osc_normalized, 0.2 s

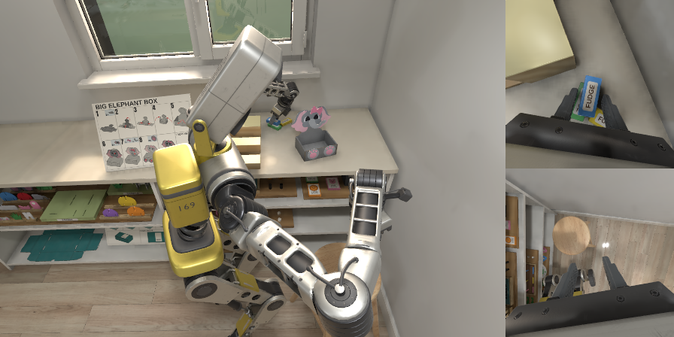R 372 -289 216, 21 0 -98, 0 -100 0, 46. L 451 569 37, -26 36 -90, 81 59 0, 45. Base. Camera -55 -677 923, 21 71 -67, 94 -33 -5

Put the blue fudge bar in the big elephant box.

[0.000, 0.000, 0.000, 0.000, 0.000, 0.000, 0.16, 0.001, -0.002, -0.003, 0.000, 0.000, 0.000, 0.19, 0.000, 0.000, 0.000]
